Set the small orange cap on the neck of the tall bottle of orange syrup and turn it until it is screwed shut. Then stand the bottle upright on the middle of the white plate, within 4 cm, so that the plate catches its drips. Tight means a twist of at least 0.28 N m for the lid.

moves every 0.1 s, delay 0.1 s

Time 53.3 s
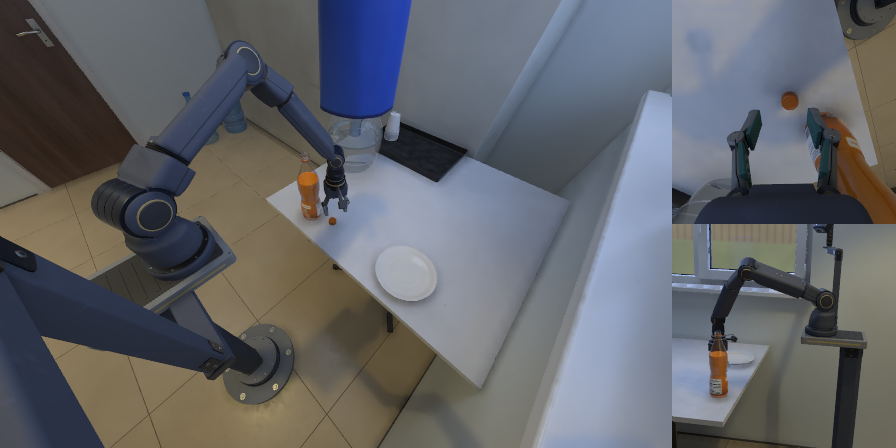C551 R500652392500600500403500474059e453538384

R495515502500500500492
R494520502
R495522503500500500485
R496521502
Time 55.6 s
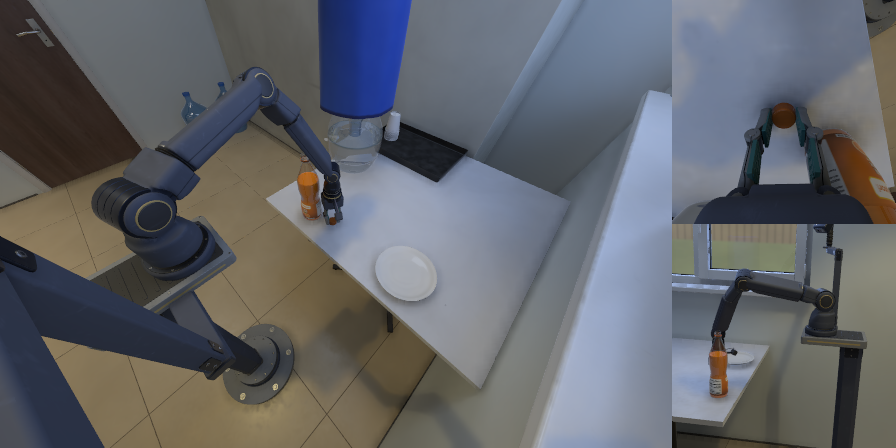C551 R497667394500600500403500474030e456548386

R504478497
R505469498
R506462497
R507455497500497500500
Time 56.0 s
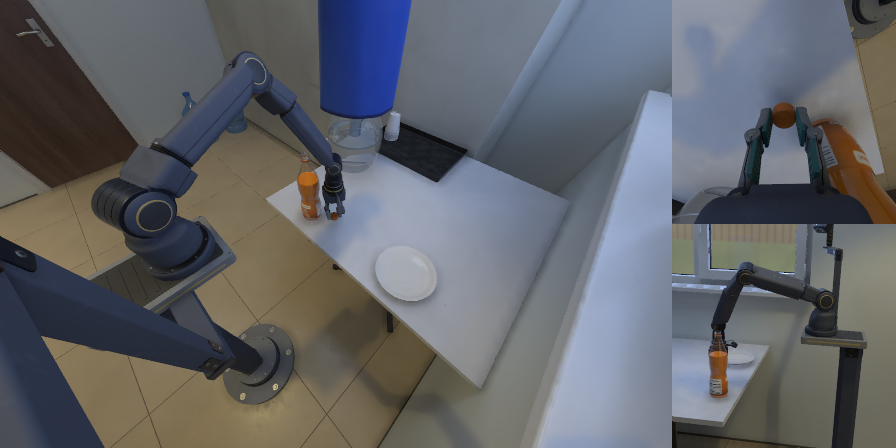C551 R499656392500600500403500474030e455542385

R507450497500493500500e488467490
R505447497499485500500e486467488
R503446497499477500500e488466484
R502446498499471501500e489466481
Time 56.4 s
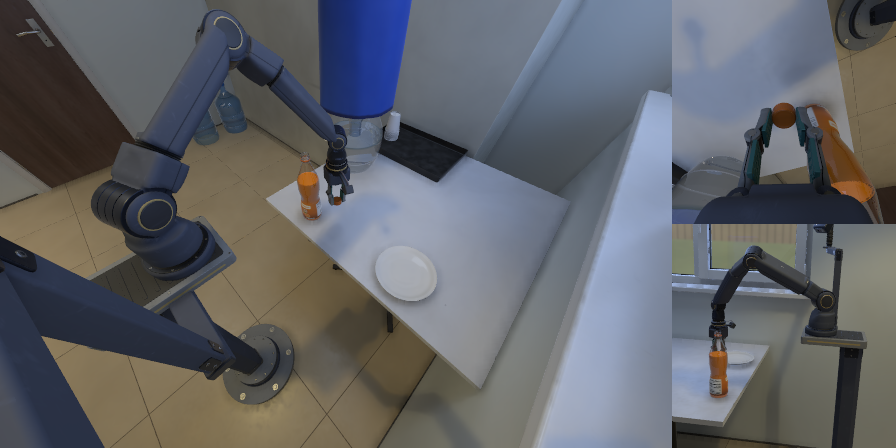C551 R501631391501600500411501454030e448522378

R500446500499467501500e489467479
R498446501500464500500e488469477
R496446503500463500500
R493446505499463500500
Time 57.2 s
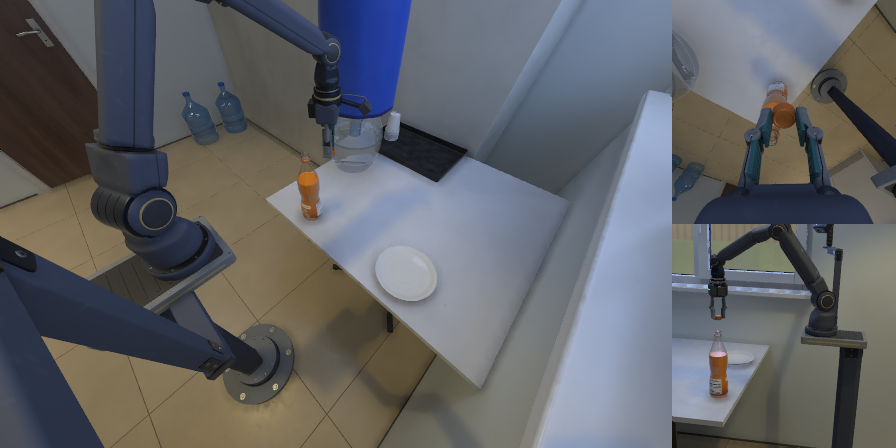C551 R492586396500600500495500400030e436498357

R463493520499484500500e481494497
R467506518500491500500e485499503
R475513514e491501505
R484517508e496503507
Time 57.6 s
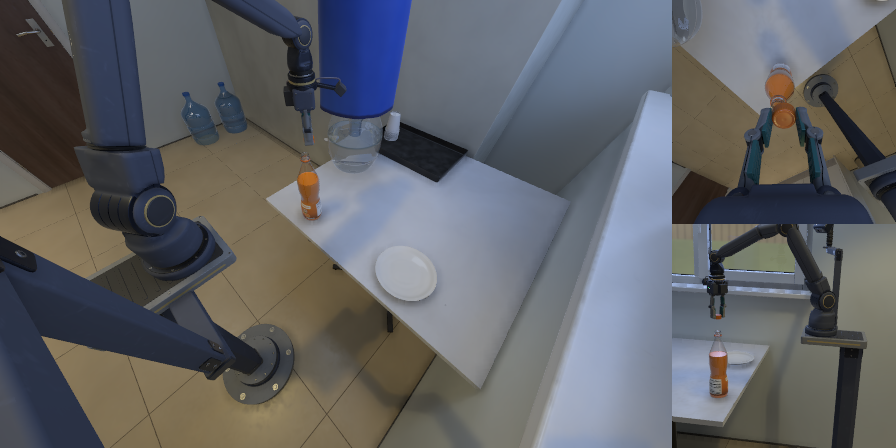C551 R478587404501600500511500401030e429497357

R492518504
R497513502
R500507500
R500503500
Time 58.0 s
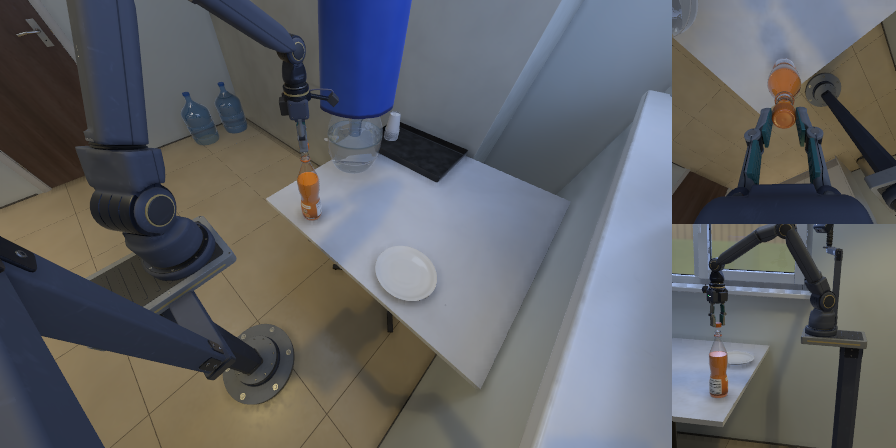C551 R476592405500600500511500401030e429498360

R500502500
R500502500
hold
hold
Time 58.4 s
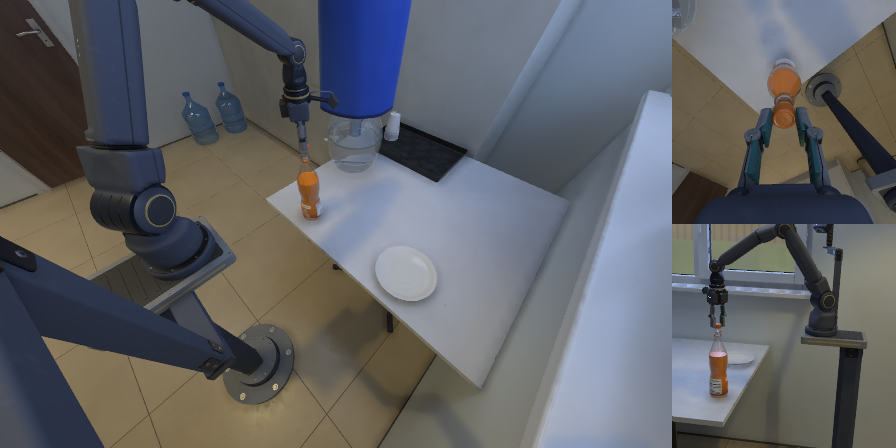C551 R476593405500600500511500401030e429499360

hold
R500502500
R500504499
R500506499
R500506500
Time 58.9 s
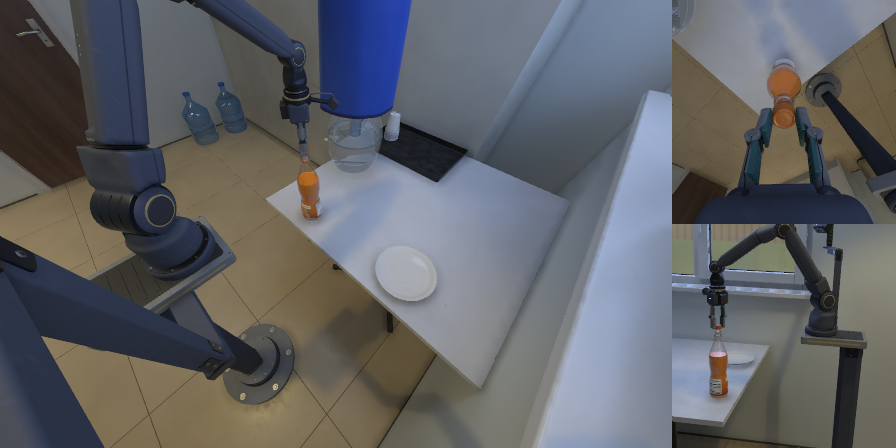C551 R476595405500600500511500401030e430499360

R500506500
R500506500
R500506500
R500506500
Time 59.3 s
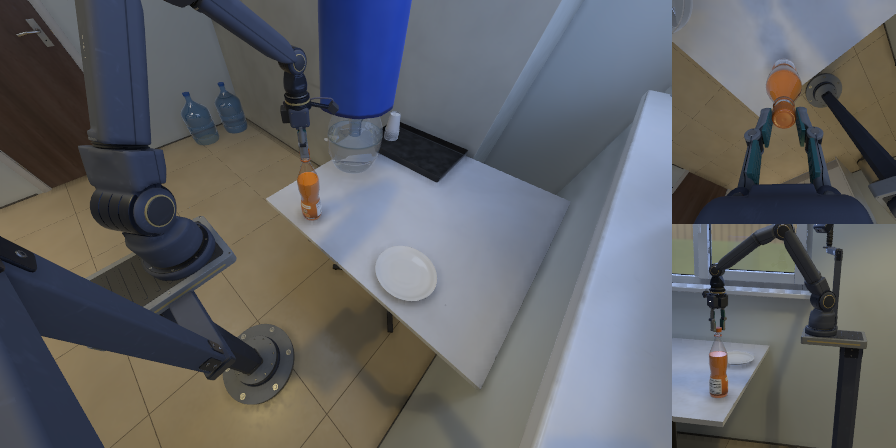C551 R476597405500600500511500401030e430500361

hold
hold
hold
R500502500500504500500
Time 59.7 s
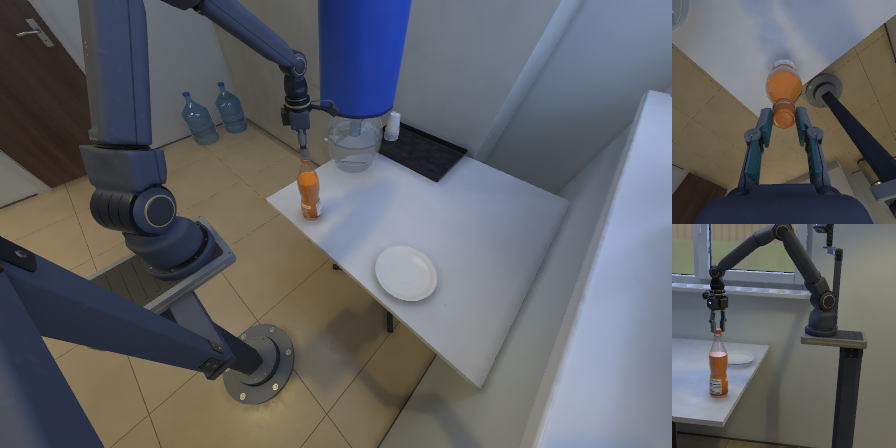C551 R476598405500600500511500401030e430500362

R500506500500512500500
R500508500500524500500
R500510500500538500500
R500511500500546500500
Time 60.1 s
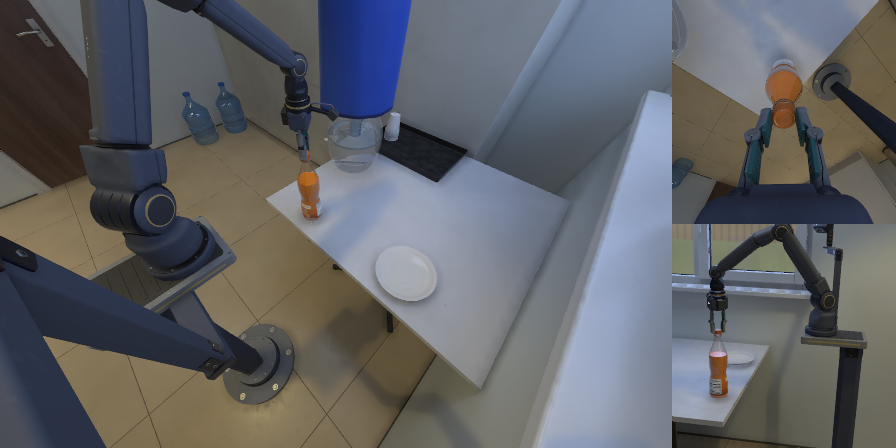C551 R476599405500600500474500403030e429501364

R500512500500549500500
R500512499500550500500
R500512499500550500500
R500512499500550500500
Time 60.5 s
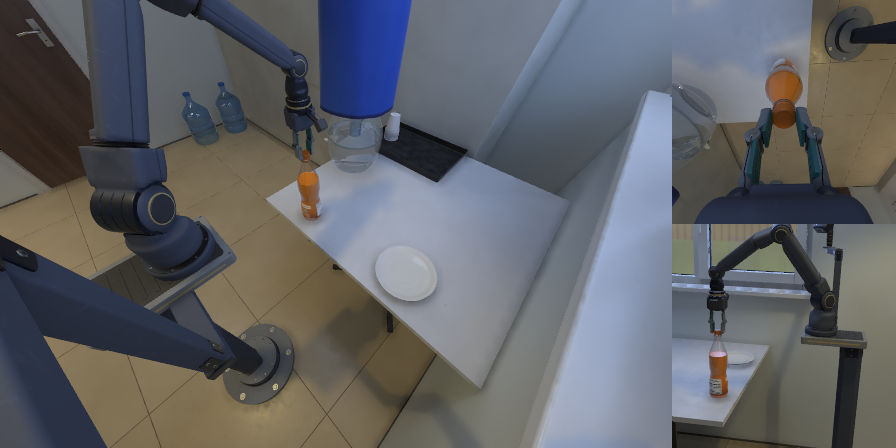C551 R476599405500600500415500447030e425503367

R500512499500550500500
R500512499500550500500
R500512499500550500500
R500512499499550500500
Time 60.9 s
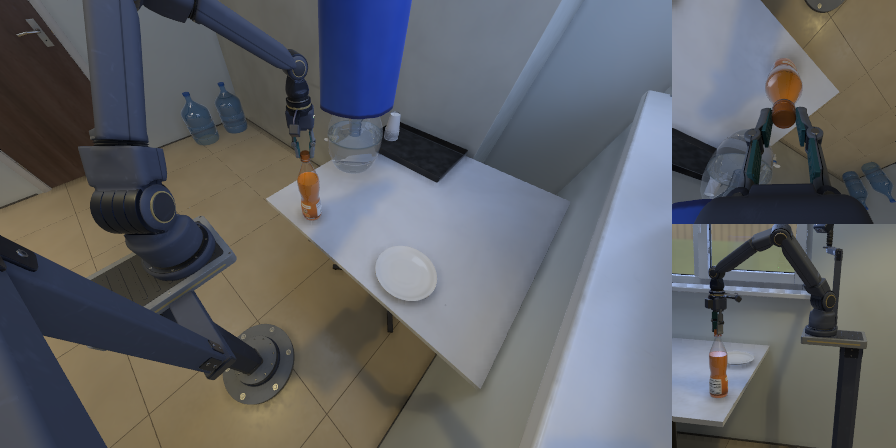C551 R476599405500600501401500511030e423505369

R499512499499550500500
R499511499499550500500
R499511499500550500500
R499512499500549500500
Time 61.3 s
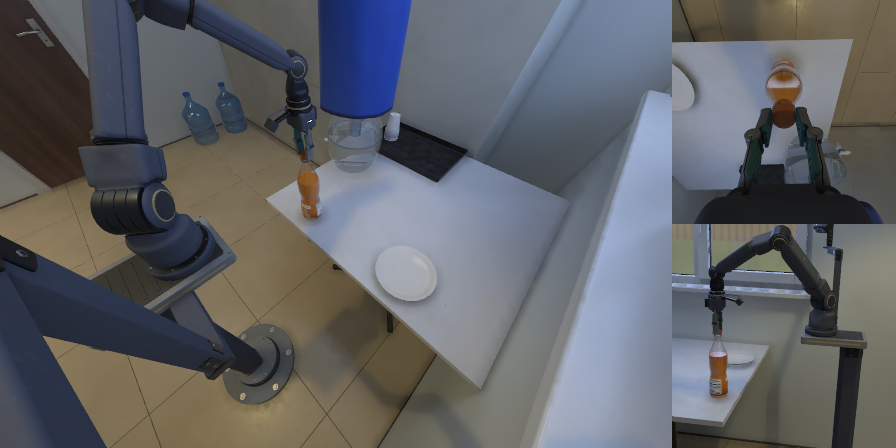C551 R477599405500600501444500583030e417509374

R499512499499550501500
R499512499499550501500
R499511499500549500500
R499511499500550500500
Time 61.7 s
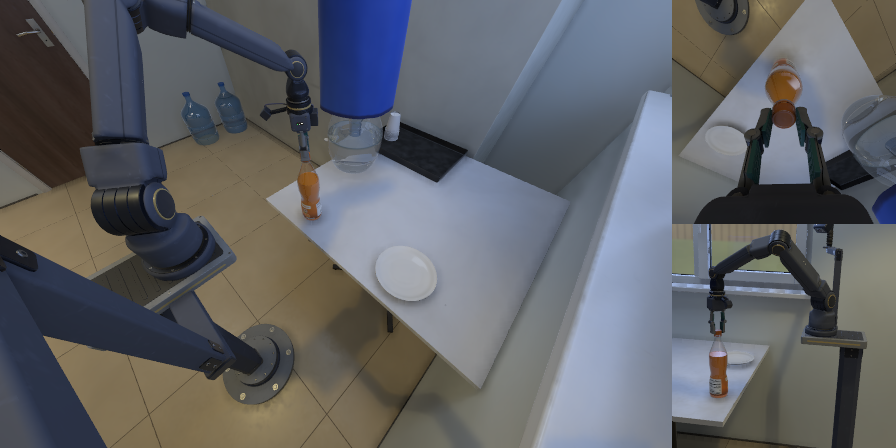C551 R477600405501600501516499599030e413513378

R499512499500550501500
R499512500500550501500
R499511500500550500500
R499511500500545500500
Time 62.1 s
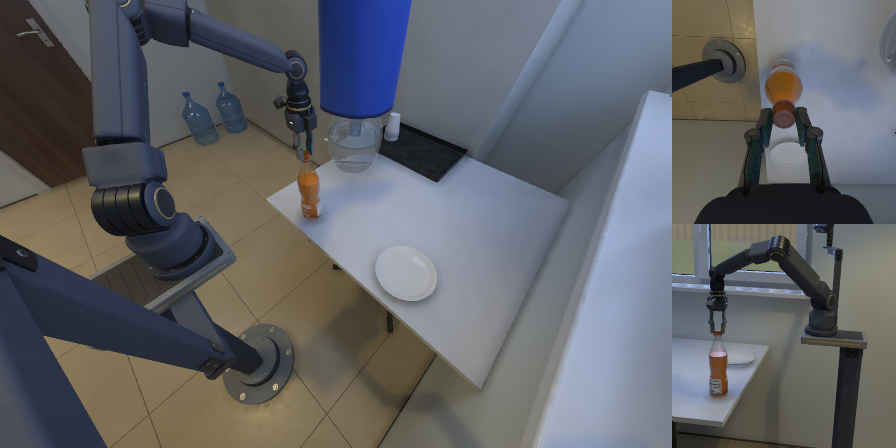C551 R477600405500600500574500568030e411517381

R499512500500536500500
R499512500500529500500
R499512499499528500500
R499512499499524500500
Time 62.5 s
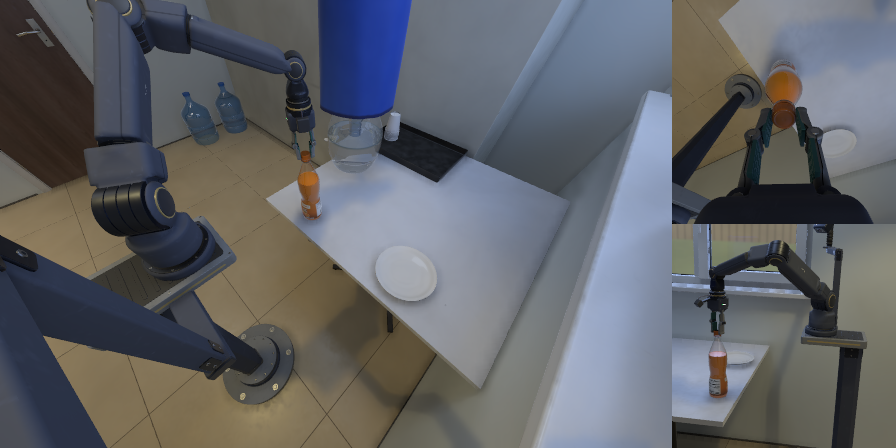C551 R477600405500600501598499522030e408520383

R498512499499517501500
R498512499500512501500
R498512499500510501500
R498513499499510501500
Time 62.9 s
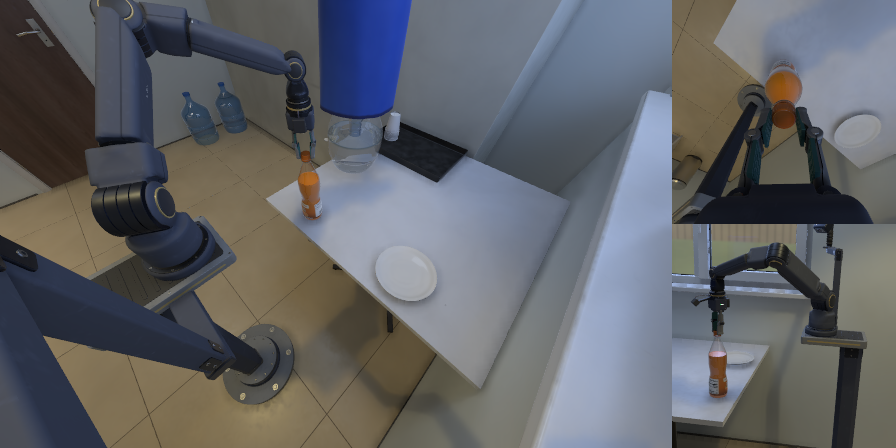C551 R477600405501600501600499499030e408522384

R498513499499510501500
R498513499499510500500
R498512499499510500500
R498513499499510501500
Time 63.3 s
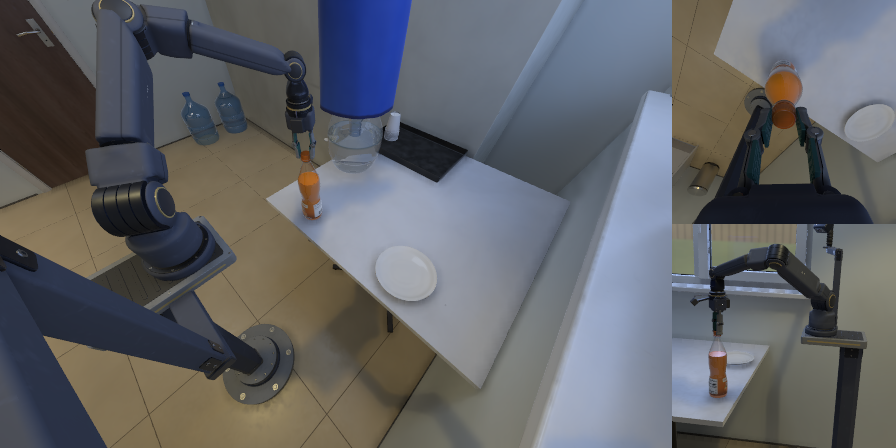C551 R477600405501600501599499485030e407523385

R498513499499511501500
R498513499499510501500
R498513498499510501500
R497513499499508501500
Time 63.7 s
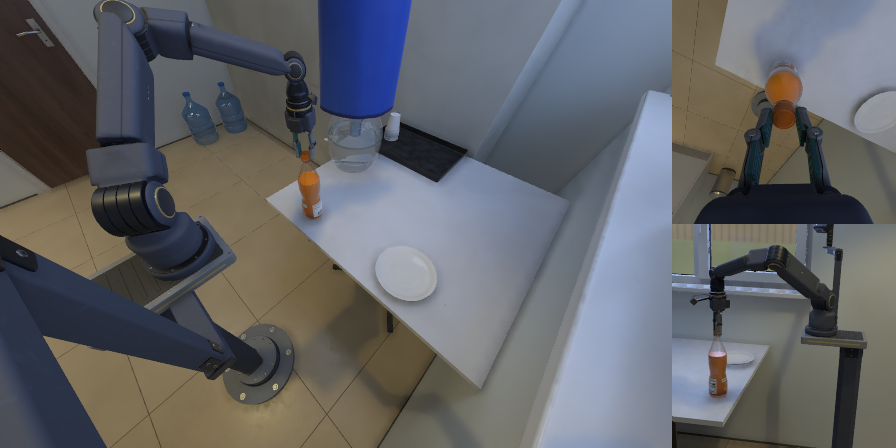C551 R477600405501600501596500471030e407524385

R497512499
R497512499499502501500
hold
hold
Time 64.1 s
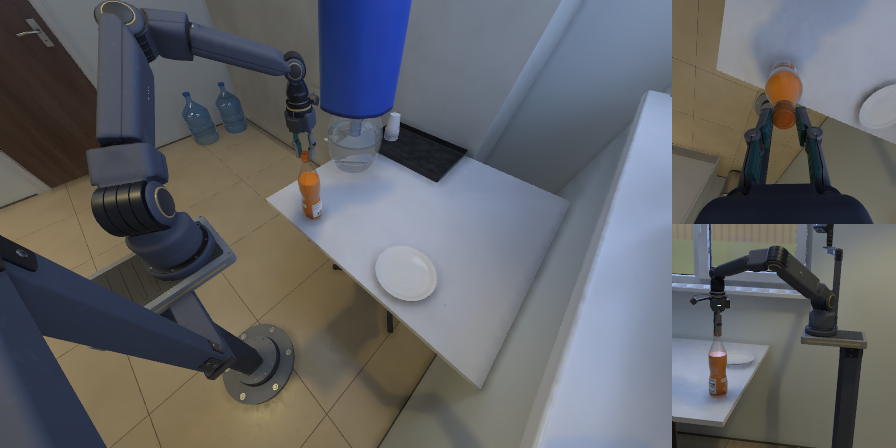C551 R477600405501600501594500467030e407524385

R500503500499500500500
R499505500499501501514e503497499
R499503499e505494497
R500501500e504494497
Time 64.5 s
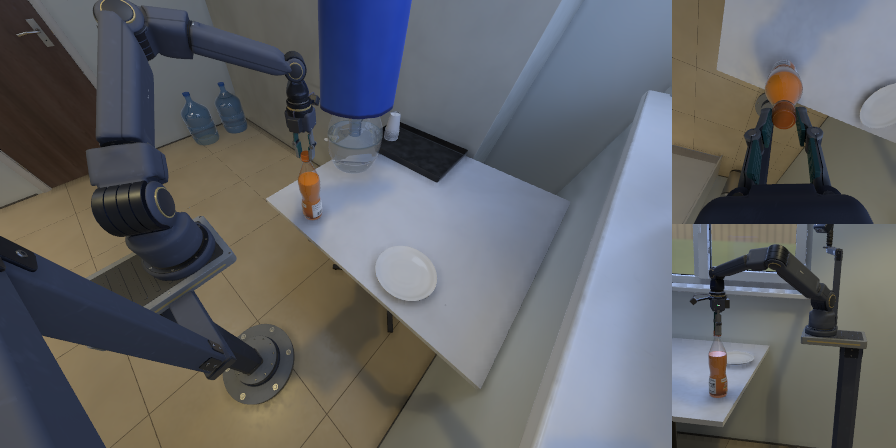C551 R477600405500600501594500466030e408523385

R500500500e504494497
Re504493496
hold
R500499500501500499500e503492495
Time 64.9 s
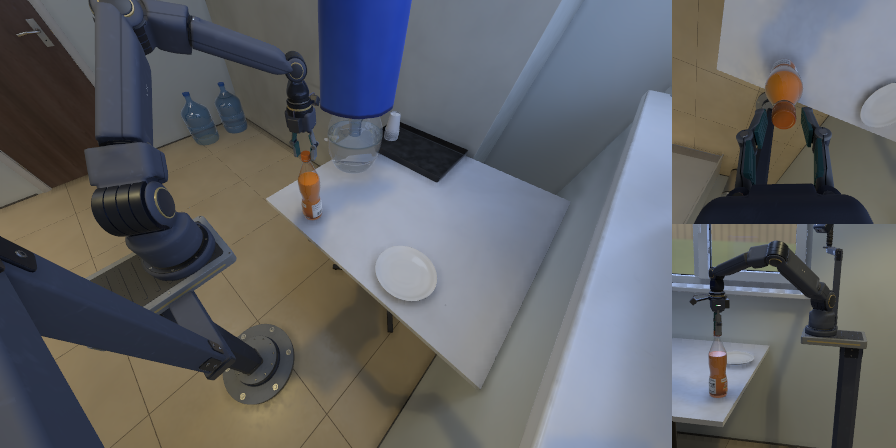C551 R477600405500600500594500466044e409520383

R500501501507500497500e503482487
R501503502514500496500e504473479
R500504502518499494500e509467471
R501504502520500493500e516464465
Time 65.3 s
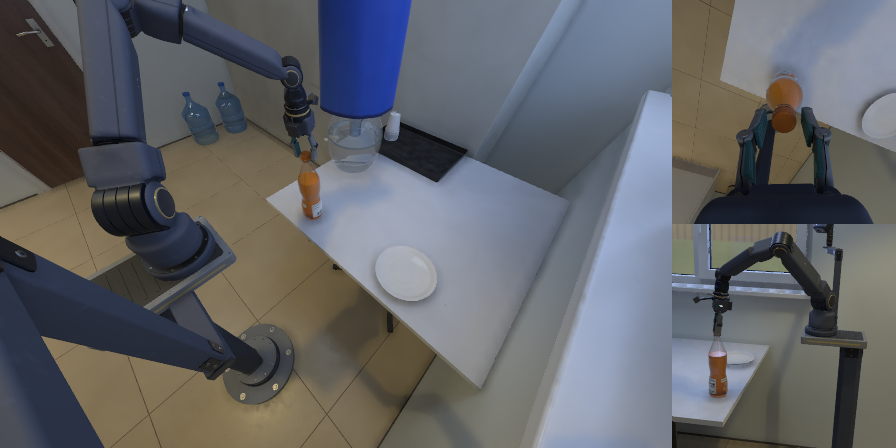C551 R477601405506598518594500466044e411509374

R501504502521500493500e526466462
R500503502520500493500e529473465
R500502501519500493500e523483475
R500502500517500494500e513494491
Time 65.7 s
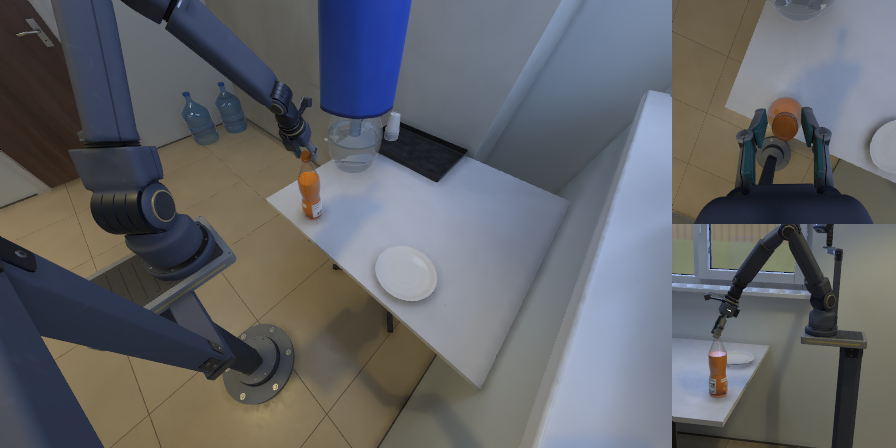C551 R477603406517587547594500466044e422498360

R501502500514500495500
R502501501511500496460
R502500501506500497460
R501500501502500499460
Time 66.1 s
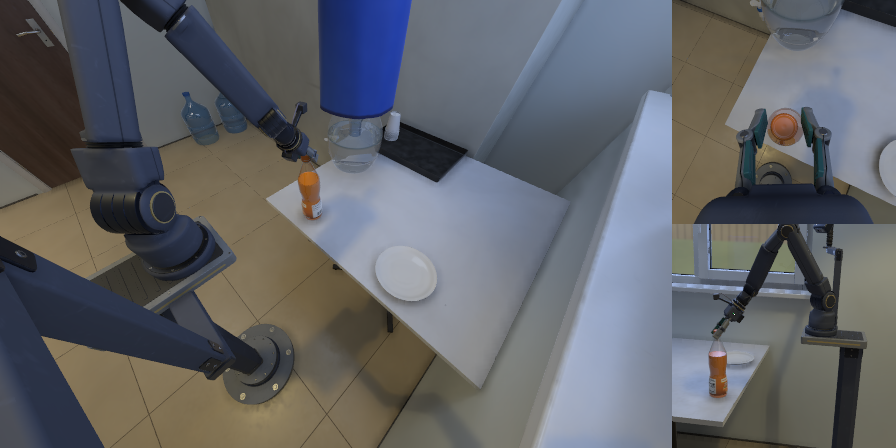C551 R477604406522577560594500466044e423499361

R500500501
R500500500500500500460
R500500500500500500464
hold
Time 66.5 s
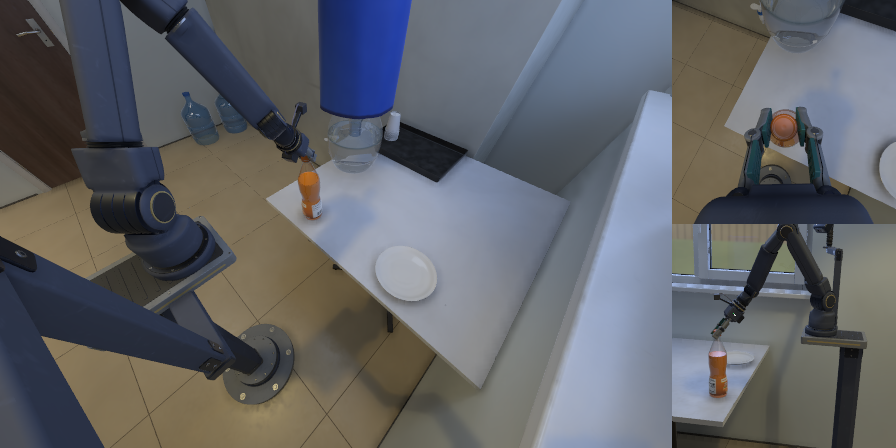C551 R477604407522576561594500466030e423499362

hold
hold
hold
hold
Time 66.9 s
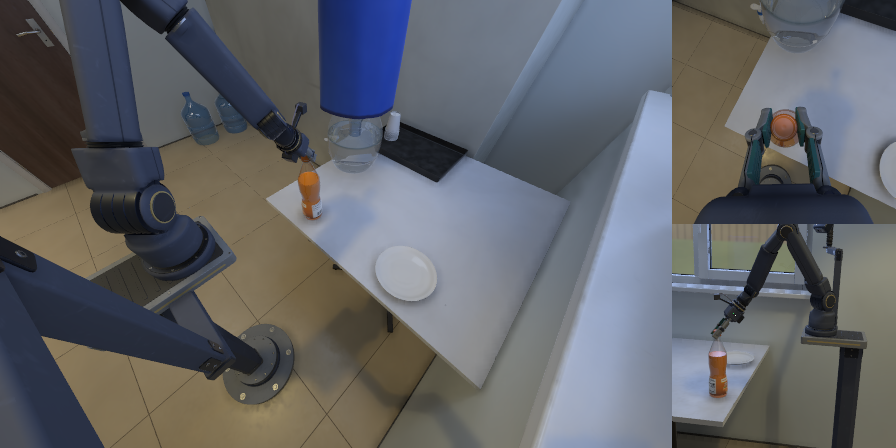C551 R477604407522576561594500466029e423499362

hold
R501492499
R502484498
R507476496
R512471490501501500500
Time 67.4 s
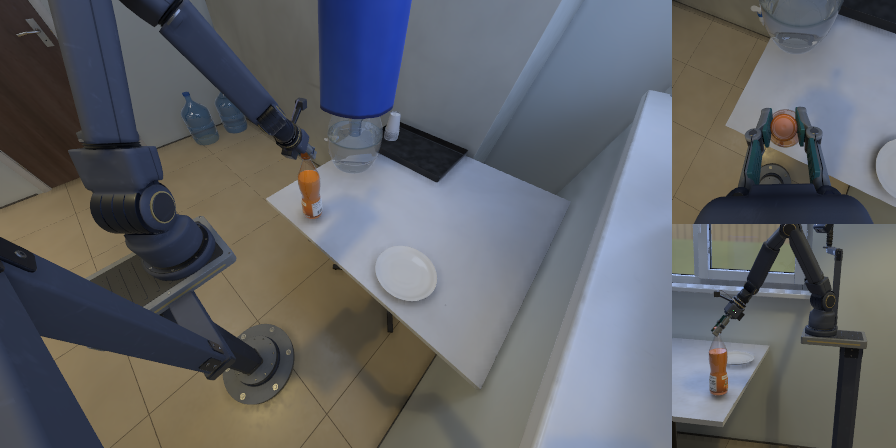C551 R479598405522577560594500466029e423495356

R521476482500503500500
R529484476500504500500
R536491470500506499500
R540496467500508499500
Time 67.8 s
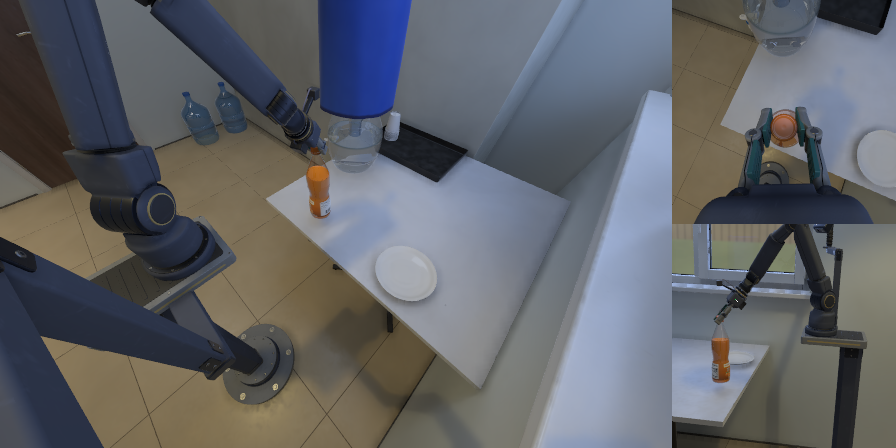C551 R491591395526576559592500460029e428492348

R541499466500509500500
R541499466500510500500e518508510
R541498466500511499500
R541498465499511499500
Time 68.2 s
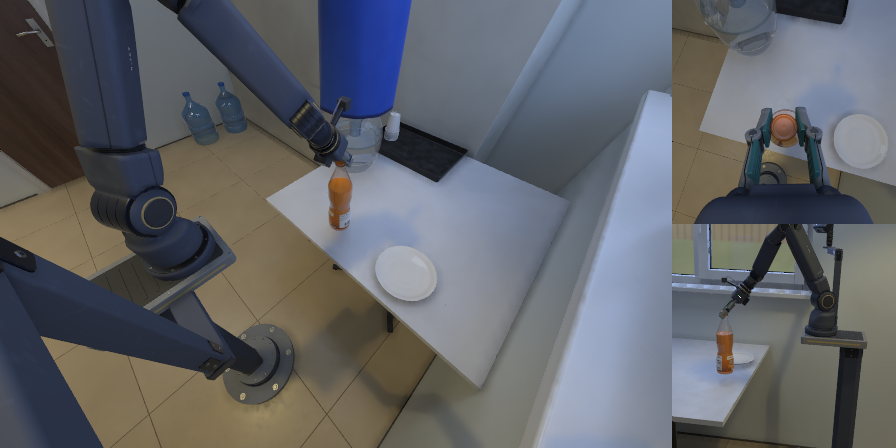C551 R507591381533576556586501449029e434495351

R541498465500511500500
R541498466500512500500
R541498466500511499500
R541498466500510499500e526515505
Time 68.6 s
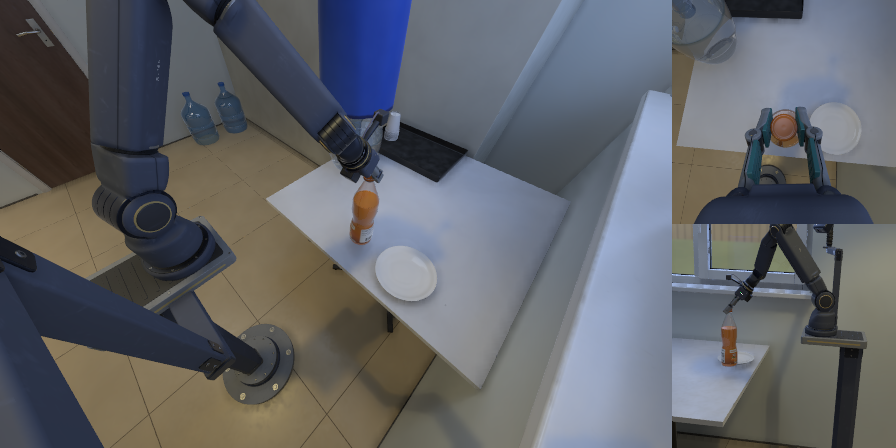C551 R527591364543576548575501434029e448500353

R541498466499510500500
R539498467499510500500
R537497468500508499500
R533497472500506499500
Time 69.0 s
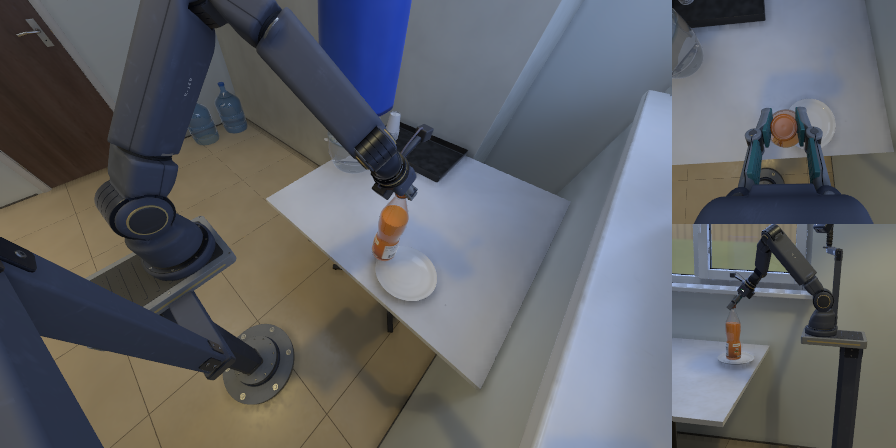C551 R545591349548577542565500424029e460507352

R529499475500505499500
R525502479500504499500e521516496
R521504483e519516496
R516507487
